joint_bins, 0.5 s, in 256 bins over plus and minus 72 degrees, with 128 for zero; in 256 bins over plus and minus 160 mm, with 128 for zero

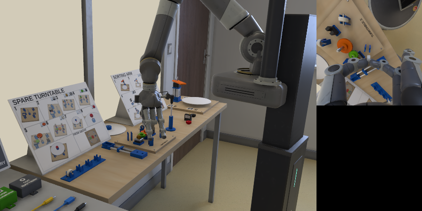R joints -28 39 6 125 -19 18 -111, 413 227 900, 1 0 -100, -89 46 -1, 2, tips 0 -15 158, 30 102 174, 0 10 160, -30 99 175. Torso joints 884. Base. Camera -430 1189 1356, 61 -75 -27, -77 -64 3

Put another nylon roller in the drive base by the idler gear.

130 130 126 130 130 122 132 0 128 128 128 128 128 128 128 128 128 128 128 128 128 128 128 128
